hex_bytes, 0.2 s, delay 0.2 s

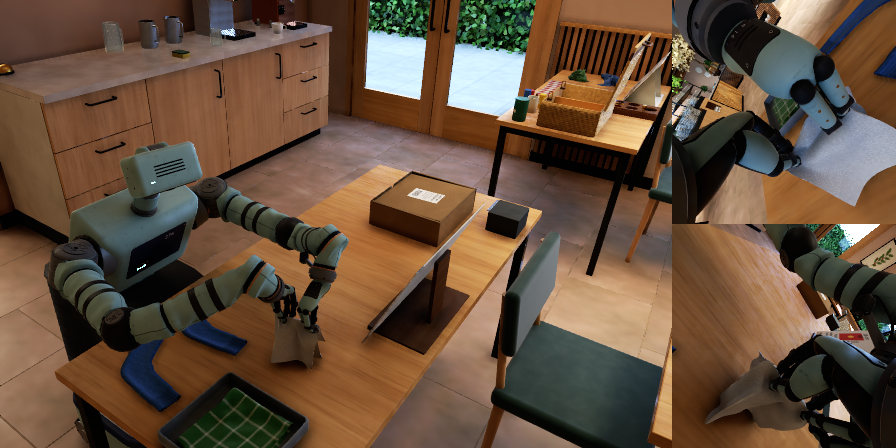R -100 845 1009, 11 99 -6, 49 0 87, 0, tips 13 32 104, 18 44 103, 3 43 106. L -37 845 972, 11 99 -6, 47 0 88, 0, tips 15 -30 105, 18 -41 105, 4 -40 105. Base. Camera 968, 1 50 87, 100 -2 0

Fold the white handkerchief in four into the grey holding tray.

7857E87957F47C37C8FF98008008008008008008097F47FF7837E179480E7C47E8FFF800800800800800800800800800800800800
